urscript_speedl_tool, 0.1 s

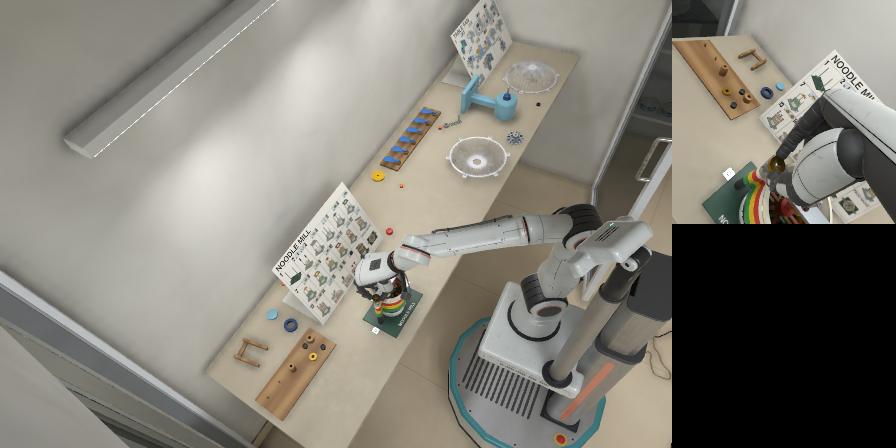R -84 1327 687, 1 100 -1, -98 1 22, 9, tips 21 44 177, 23 85 178, 9 63 99, -14 58 88, -31 57 80. Base. Camera 1527, -13 80 59, 99 16 0

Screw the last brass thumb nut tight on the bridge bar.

speedl(in_tool([0.000, 0.000, 0.000, -0.03, -0.01, 0.66]), a=5)
rq_move(255)
set_thumb([-0.003, 0.017, -0.006])
set_index([-0.002, -0.016, -0.005])
set_middle([0.000, 0.000, 0.000])
set_ring([0.001, 0.006, -0.010])
set_little([0.003, 0.005, -0.014])
set_base([0.000, 0.000, 0.00])
